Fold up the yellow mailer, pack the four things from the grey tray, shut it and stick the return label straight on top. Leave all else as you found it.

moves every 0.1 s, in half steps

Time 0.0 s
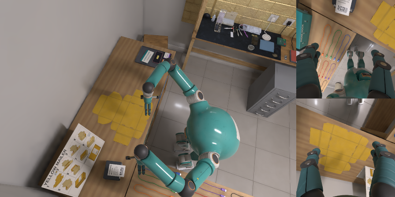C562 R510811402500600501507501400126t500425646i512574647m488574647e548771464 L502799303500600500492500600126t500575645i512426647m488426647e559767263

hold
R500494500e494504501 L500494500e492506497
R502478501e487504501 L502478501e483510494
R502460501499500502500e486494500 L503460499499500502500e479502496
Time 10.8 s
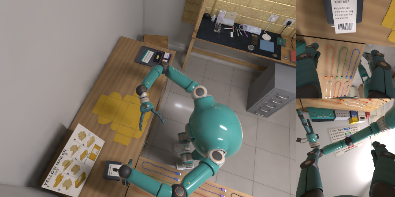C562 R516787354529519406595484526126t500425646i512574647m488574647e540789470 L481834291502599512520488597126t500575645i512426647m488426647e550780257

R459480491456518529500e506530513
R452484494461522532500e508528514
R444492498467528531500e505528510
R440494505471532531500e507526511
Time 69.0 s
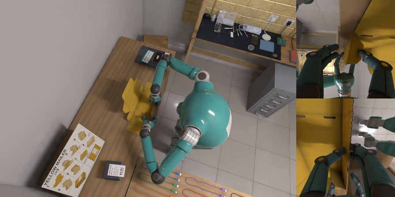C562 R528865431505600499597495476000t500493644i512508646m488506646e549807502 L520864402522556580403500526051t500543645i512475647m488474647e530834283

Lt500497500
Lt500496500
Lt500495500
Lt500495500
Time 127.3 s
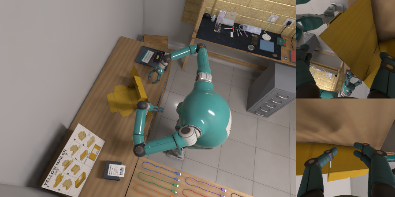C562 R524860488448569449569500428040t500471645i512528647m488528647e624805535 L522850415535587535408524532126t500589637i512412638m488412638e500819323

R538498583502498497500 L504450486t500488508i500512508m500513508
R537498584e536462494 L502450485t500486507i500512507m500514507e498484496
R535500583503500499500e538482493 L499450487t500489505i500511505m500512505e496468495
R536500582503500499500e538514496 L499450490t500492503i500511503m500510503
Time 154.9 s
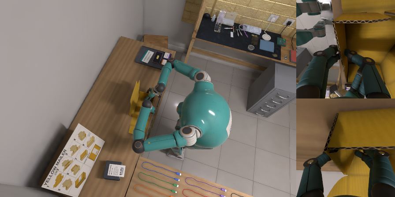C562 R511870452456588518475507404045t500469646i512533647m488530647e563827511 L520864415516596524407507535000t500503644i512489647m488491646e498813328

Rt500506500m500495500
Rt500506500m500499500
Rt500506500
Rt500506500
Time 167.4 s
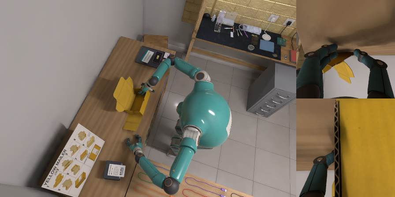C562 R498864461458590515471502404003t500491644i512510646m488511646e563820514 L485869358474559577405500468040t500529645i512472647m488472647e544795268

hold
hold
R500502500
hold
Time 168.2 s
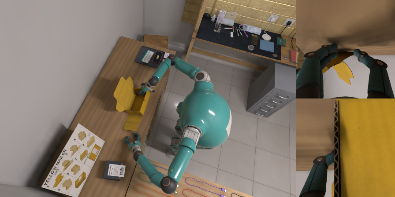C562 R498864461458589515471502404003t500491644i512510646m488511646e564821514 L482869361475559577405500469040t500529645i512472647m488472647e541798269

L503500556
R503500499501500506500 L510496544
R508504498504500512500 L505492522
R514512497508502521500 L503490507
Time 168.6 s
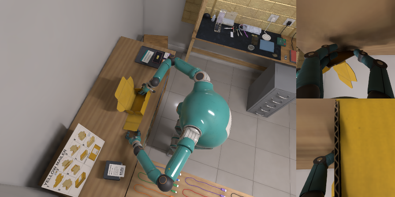C562 R499865461452586516470502404003t500491644i512510647m488511646e564822515 L483868370476559577405500470040t500529645i512472646m488472647e537799271

R515514498510502532500 L501484506500502500500
R515514498510500537500 L499480513497504501500
R514514497510500537500e526526504 L492478524494506499500
R512516496510500532500 L488476530490510496500
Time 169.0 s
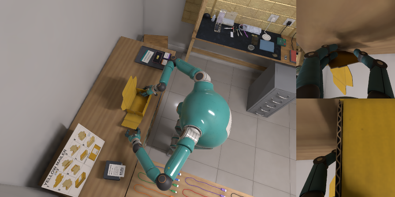C562 R501867460434572522469501405003t500490645i512511647m488510646e569828516 L483864373478560577404500472040t500529645i512472646m488472647e535798273

R510516495509500527500 L486476534490512496500
R509518496507500519500t500528483i500473486m500479490 L486478534488510497500
R506516499504498512500 L483474534488510497500
R503516499503498507500 L487480525492508497500
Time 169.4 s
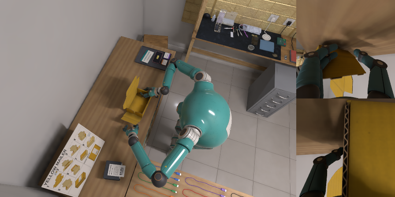C562 R502869459423560524469499405003t500490645i512511647m488509646e572832516 L480859381487568573402500482040t500529645i512472646m488472647e528801277

R503520499504498505500 L495492511m500500499
hold
Rt500529481i500474486m500478488
hold
R505520503
hold
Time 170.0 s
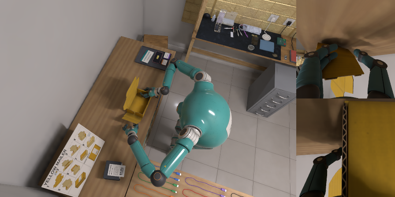C562 R502869459423559524470499405003t500490644i512511647m488510646e572833516 L480858381487568572402500482040t500529645i512472646m488472646e527802278

R503520502508500503500 L496500502
R503520502511500502500 L491500504500502500500m500500501
R503520502513500501500 L483500504500506500500
R503520502514498500500 L478498505500508500500m500501501
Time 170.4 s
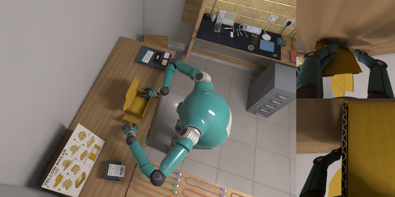C562 R502869459424560526470503405003t500490644i512511647m488510646e571833515 L477859382489568573401500485040t500529645i512472646m488472647e526803279

R503520502514498500500 L483492513500508500500
R503520502 L489484521502506501500
R503520502508500503500 L499472532504502500500e485498512
L507464542507500500500e485494512
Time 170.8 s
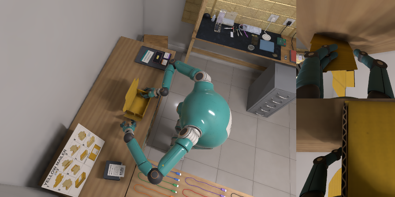C562 R502869458425560528470507405003t500490644i512511647m488510646e569833513 L476854387492566575401500489040t500529645i512472646m488473647e523806282

L515464552e483500515
L517472556503500499500e477500521
L517480553e476502523
L515486545m500499499
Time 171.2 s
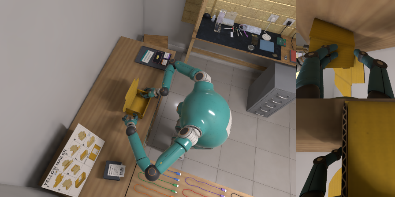C562 R502869458425560528470507405003t500490644i512511647m488510646e569833513 L480849398492565576401500489039t500529645i512472646m488473647e518806286

L508488529
hold
L501500503m500498500
L499500502
Lm500497501
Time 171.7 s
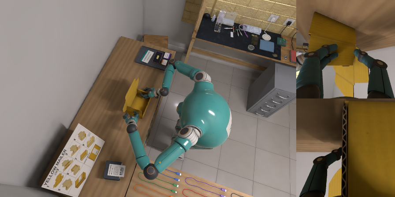C562 R502869458425560528470507405003t500490644i512511647m488510646e569833513 L481847400492565576401500489039t500529645i512472646m488473646e517806288

hold
L502502508498498499500m500497501
L508504529490494494500
L512506545480488490500
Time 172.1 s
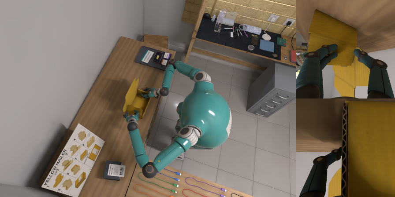C562 R502869458425560528470507405003t500490644i512511647m488510646e569833513 L482848404492568572401503486040t500529645i512472646m488472646e515807290

L507508545477480488500
L505514534478472486500
L502516523481468488500
L503518518485466490500i500496502
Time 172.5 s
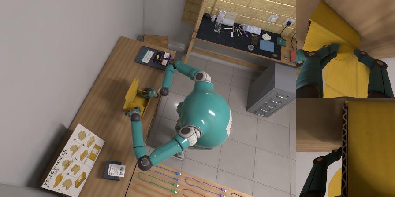C562 R502869459425560528469507405003t500490644i512511647m488510646e569833513 L483850409485579559406508466039t500529645i512476645m488471647e507807300

L502522515486464492500m500501500
L503524514488462493500i500493503
L504524509490462494500
L505526508490462496500i500493502m500501500
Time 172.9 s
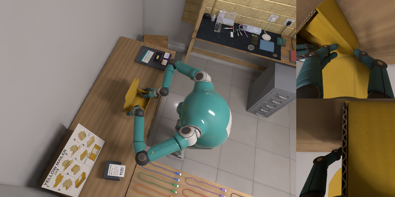C562 R502869459425560528469507405003t500490644i512511647m488510646e569833513 L484854411475585547419509442041t500529645i512472647m488471647e503809308

L505526503489462498500
L504524500488460500500i500497500
L504526498487462501500i500499500e485508543
L504528498489462503500i500501500
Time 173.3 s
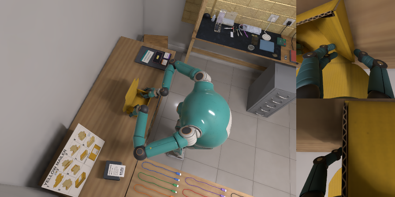C562 R502869459425560528469507405003t500490644i512511647m488510646e569833513 L484859411464588532438503421043t500529645i512467648m488472647e500811316

L503528495489464503500i500503500
L504530493488466504500i500504499
L504532493490468505500i500505499
L503534495491472504500i500505499
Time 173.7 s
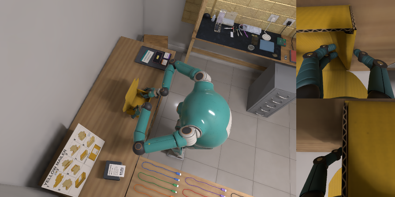C562 R502869459425560528469507405003t500490644i512511647m488510646e569833513 L485865409456588516459496409042t500529645i512469647m488472647e498815325

L501528494491478504500i500505500
L500518496493484503500
Li500504500
L500506500
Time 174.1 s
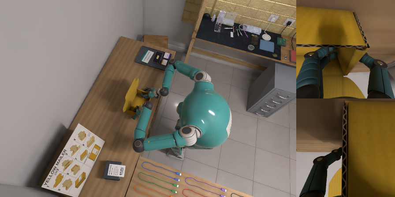C562 R502869459425560528469507405003t500490644i512511647m488510646e569833513 L486868408453588509468493405041t500529645i512472647m488472647e498818330

hold
hold
L498502499t500496501i500502500m500505500
Li500501500
Lt500495500m500505500
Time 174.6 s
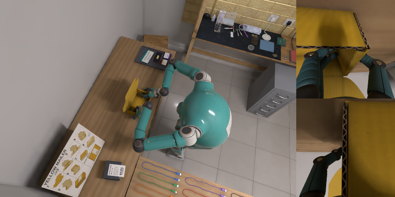C562 R502869459425560528469507405003t500490644i512511647m488510646e569833513 L486868408453588509468493405037t500527646i512471647m488475647e498818330

Lt500494500i500501500m500501500
Lt500494500
Lt500495500
Lt500494500
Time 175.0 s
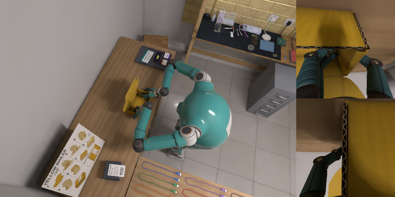C562 R502869459425560528469507405003t500490644i512511647m488510646e569833513 L486868408453588509468493405030t500520646i512471647m488475647e498818330

Lt500494500
Lt500494500
Lt500494500
Lt500492496i500508498m500508498
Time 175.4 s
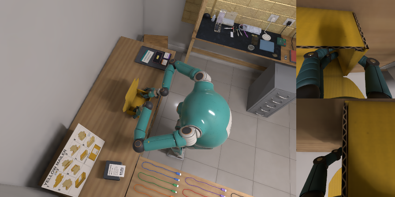C562 R502869459425560528469507405003t500490644i512511647m488510646e569833513 L486868408453588509468493405026t500515646i512471647m488474647e498818330

Lt500481490i500518495m500518494
Lt500471482i500527491m500527490
Lt500471482m500525490
Lt500471482i500523492m500524491
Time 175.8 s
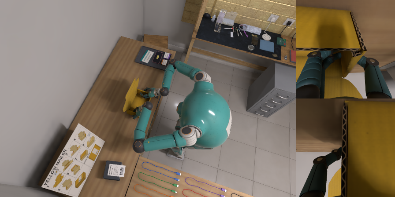C562 R502869459425560528470507405003t500490644i512511647m488509646e569833513 L485869407453588508469492405004t500507642i512486643m488487643e498818329

L502498508500500500500t500473484i500516495m500519493
Li500512496m500515495
hold
Li500512495m500515494
L504498509t500478488i500510496m500513495
L502500508t500484492i500505498m500508497
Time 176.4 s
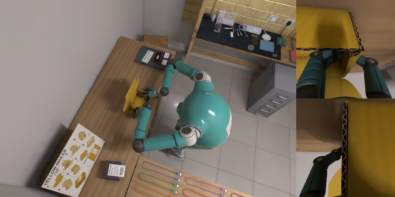C562 R502869459425560528470507405003t500490644i512511647m488509646e569833514 L485869407453588507469491405004t500508643i512487643m488487644e498818330

L503502507t500489495i500501499m500503499
L501504506t500492497i500499500m500501500
Lt500494498i500498501m500499501
L501504506t500496499i500498501m500499501
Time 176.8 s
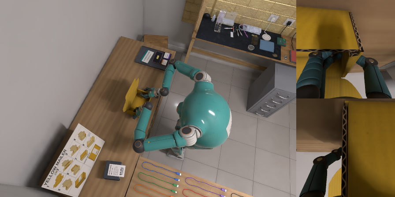C562 R502869459425560528470507405003t500490644i512511647m488510646e569833514 L485869407453588508469492405006t500508644i512485644m488485645e498818329

Lt500497499i500498501m500498501
Li500497501m500499500
Lt500497499i500497501
Lt500498499i500496501
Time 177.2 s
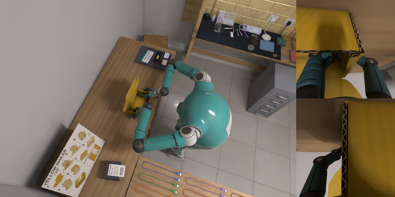C562 R502869459425560528470507405003t500490644i512511647m488510646e569833514 L485869407453588508469492405008t500509644i512483644m488484646e498818329

L499502502500500500500t500497499
Lt500495499i500499501m500502500
hold
Lt500496499
Rt500523488i500480491m500483492
R503514502t500508497i500493498m500494498 L500502504t500499500m500501500
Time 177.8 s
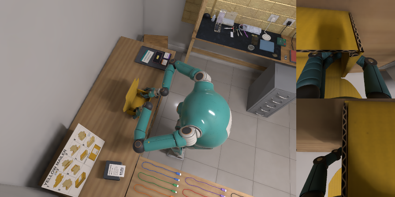C562 R502869459425560528470507405003t500490645i512511647m488510646e569833514 L485869407453588508469492405008t500508645i512483645m488484646e498818329

R503510502t500499500i500501500m500501500 L501502506501500498500t500501500i500499500m500499500
R501504503t500498500i500502500m500502500 Lt500502500i500497500m500497500
R501496503t500497499i500503499m500503499 L500496504t500503500i500495500m500496500
R504474500t500497499i500503499m500504499 L503476502t500504500i500494501m500495500
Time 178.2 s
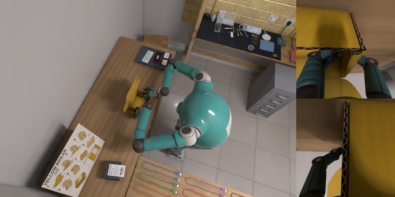C562 R503868459425560529470508405010t500487645i512514647m488513646e569833514 L485868408454588508469492405014t500511645i512480645m488481646e498818329

R508450498t500487500i500512499m500512500 L509452496500502500500t500516500i500490501m500492500
R519432500499500494500i500512500 L519428481499504497500t500514500i500493501m500495500
R530430505493502484500i500508500m500509501 L528416463498504492500i500497501
R534440514490504475500 L525428438495508485500i500501501
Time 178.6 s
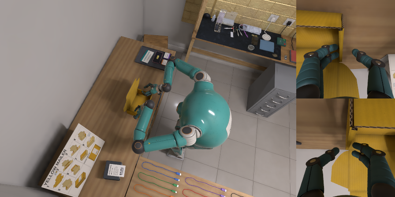C562 R508854459429565528470507405032t500475645i512525647m488524646e567827515 L490853402457590509466493406034t500525645i512473646m488475646e498811326

R534458526487506468500 L514448414494510480500
R528472541484506464500 L500468398493512477500
R524482553484504464500 L490482392492512476500
R521488558483504466500e547458539 L486488390492512476500
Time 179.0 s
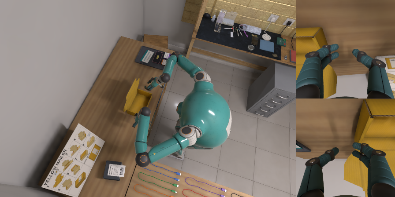C562 R514849469449583522468505405033t500474645i512525647m488525647e572818521 L490846380473596507457494410034t500526645i512475646m488475646e504802305

R520490559483506466500 L486488390493512477500
R518490558484506464500 L486488390492512479500
R518492558484504464500 L484488389492512479500
R517492560483504466500 L484488389492514479500
